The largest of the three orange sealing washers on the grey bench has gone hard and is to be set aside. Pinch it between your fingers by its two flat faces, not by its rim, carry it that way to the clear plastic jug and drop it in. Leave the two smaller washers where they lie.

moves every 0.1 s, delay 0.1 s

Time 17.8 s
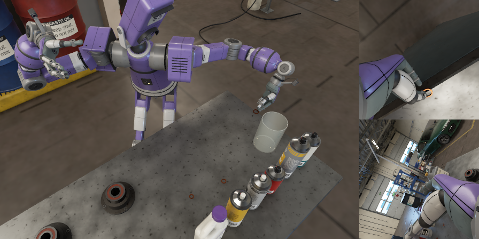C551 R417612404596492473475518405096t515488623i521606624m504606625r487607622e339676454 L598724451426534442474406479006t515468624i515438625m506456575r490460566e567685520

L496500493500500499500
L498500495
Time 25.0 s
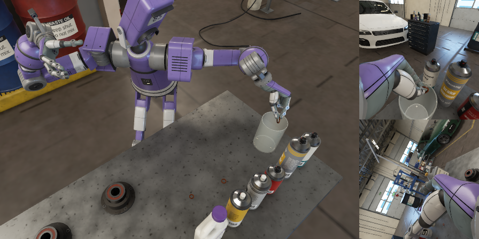C551 R417612404596492473475518405096t515488623i521606624m504606625r487607622e339676454 L594677399504581442400500494000t515459624i517446625m507455563r490457556e581675489

hold
L500501500
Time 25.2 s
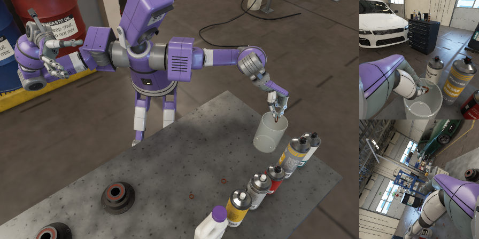C551 R417612404596492473475518405096t515488623i521606624m504606625r487607622e339676454 L593679401504581442400500494000t515459624i517446625m507455563r490457556e581677492

hold
Lt502490497i501508497
Lt501497499i501503499
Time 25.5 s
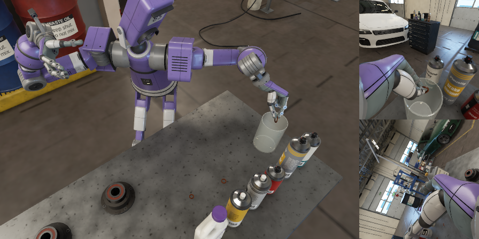C551 R417612404596492473475518405096t515488623i521606624m504606625r487607622e339676454 L593679401503582442400500494000t515459624i517446625m507455563r490457556e581677492

Lt500501500i500499500
Lt500501500
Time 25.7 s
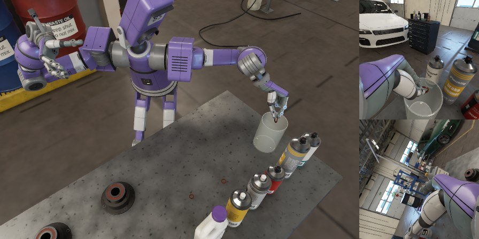C551 R417612404596492473475518405096t515488623i521606624m504606625r487607622e339676454 L593679401503582442400500494000t515460624i517446625m507455563r490457556e581677492

Lt500501500i499498500
Lt500502500i499498500
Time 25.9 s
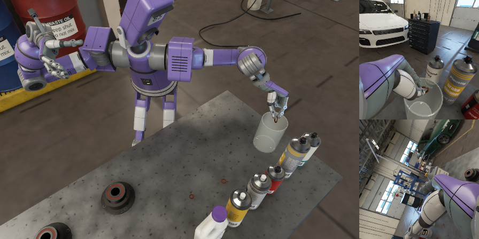C551 R417612404596492473475518405096t515488623i521606624m504606625r487607622e339676454 L593679401503582442400500494000t515461624i517445625m507455563r490457556e581677492

Lt500505500i499495500m500500502r500501502
Lt500505500i499495500m500499504r500501505
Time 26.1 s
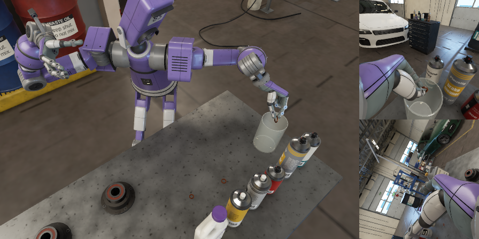C551 R417612404596492473475518405096t515488623i521606624m504606625r487607622e339676454 L594679401503582442400500494000t515462624i516444625m507455563r490457556e581677492

Lt500504500m500501506r500503506
Lt500503500m500501503r500502506
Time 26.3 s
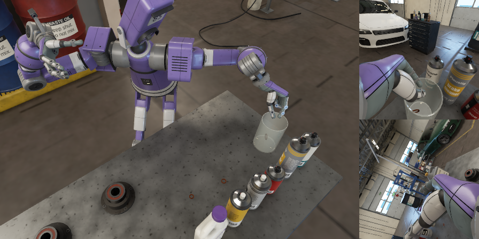C551 R417612404596492473475518405096t515488623i521606624m504606625r487607622e339676454 L593679401503582442400500494002t515465624i516441625m507455565r490458558e581677492

L500499501t500503500i500497500m500502505r500501505
L502493504t500508500i500492500m500501504
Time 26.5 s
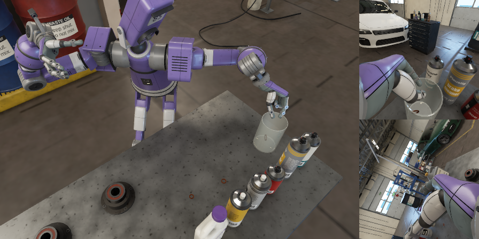C551 R417612404596492473475518405096t515488623i521606624m504606625r487607622e339676454 L593679401503582442400500494005t515467624i515439625m507456568r490460562e581677492

L505485509t500513500i500487500m500500505r500500502
L509480518t500517500i499483500
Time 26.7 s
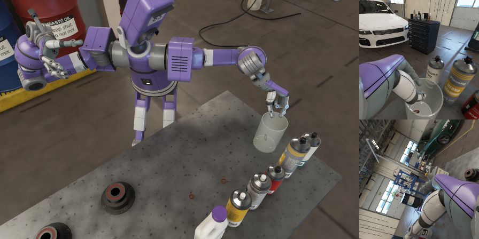C551 R417612404596492473475518405096t515488623i521606624m504606625r487607622e339676454 L594678402503582442400500494008t515470624i516436625m507457571r490460565e581677492

L513478527t500518500i499482500
L516480533t500518500i500483500
